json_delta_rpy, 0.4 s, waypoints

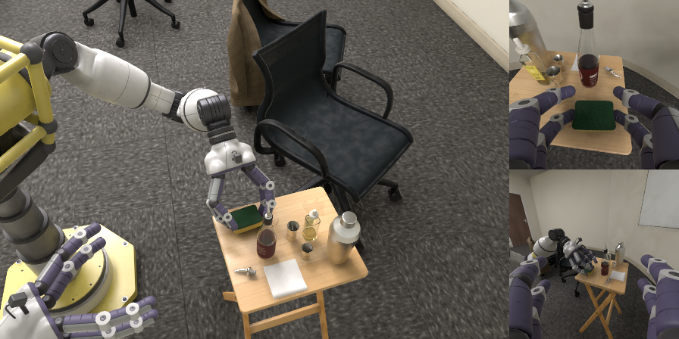R 630 -110 921, 38 92 -11, 93 -38 2, 202, tips 29 -117 235, 29 116 235, -29 116 235, -29 -116 235. L 753 263 717, 58 -49 -65, -64 -76 1, 82, tips 29 54 235, 29 -54 235, -29 -53 235, -29 54 234. Camera 1059 -331 1739, -28 58 -77, 90 44 1

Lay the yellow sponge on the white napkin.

{"right": {"position": {"x": -0.3, "y": -0.6, "z": 0.3}}, "left": {"position": {"x": -27.3, "y": -68.2, "z": 46.6}, "rotation": {"roll": 4.2, "pitch": 4.6, "yaw": 1.0}, "thumb": {"thumb_x": 0.0, "thumb_y": 0.1, "thumb_z": 0.0}, "index": {"index_x": 0.0, "index_y": -0.5, "index_z": 0.3}, "middle": {"middle_x": 0.0, "middle_y": 3.1, "middle_z": -1.2}, "ring": {"ring_x": 0.0, "ring_y": -3.7, "ring_z": 0.3}}}
